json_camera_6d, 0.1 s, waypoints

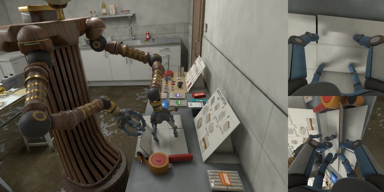R -19 206 1130, 77 60 23, -39 17 90, 38, tips 0 -30 179, 28 -2 178, -2 28 179, -29 0 178. L 139 234 1195, 29 86 42, 70 11 -71, 149, tips 0 84 179, 84 0 179, 0 -84 179, -85 0 179. Base. Camera 1544, -7 -90 -43
{"right": {"position": [-0.019, 0.206, 1.130], "rotation": [-0.501, 0.786, -0.363, -0.393, 0.167, 0.904], "gripper": 0.038, "thumb": [0.000, -0.030, 0.179], "index": [0.028, -0.002, 0.178], "middle": [-0.002, 0.028, 0.179], "ring": [-0.029, 0.000, 0.178]}, "left": {"position": [0.139, 0.234, 1.195], "rotation": [0.658, -0.496, 0.567, 0.696, 0.112, -0.709], "gripper": 0.149, "thumb": [0.000, 0.084, 0.179], "index": [0.084, 0.000, 0.179], "middle": [0.000, -0.084, 0.179], "ring": [-0.085, 0.000, 0.179]}, "base": [0.000, 0.000, 0.000]}

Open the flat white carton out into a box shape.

{"right": {"position": [-0.036, 0.225, 1.141], "rotation": [-0.490, 0.795, -0.356, -0.381, 0.172, 0.908], "gripper": 0.037, "thumb": [0.000, -0.029, 0.178], "index": [0.026, -0.002, 0.177], "middle": [-0.004, 0.027, 0.177], "ring": [-0.030, 0.000, 0.179]}, "left": {"position": [0.138, 0.236, 1.197], "rotation": [0.654, -0.503, 0.566, 0.695, 0.103, -0.712], "gripper": 0.155, "thumb": [0.000, 0.084, 0.179], "index": [0.085, 0.000, 0.179], "middle": [-0.003, -0.090, 0.178], "ring": [-0.087, -0.001, 0.179]}, "base": [0.000, 0.000, 0.000]}
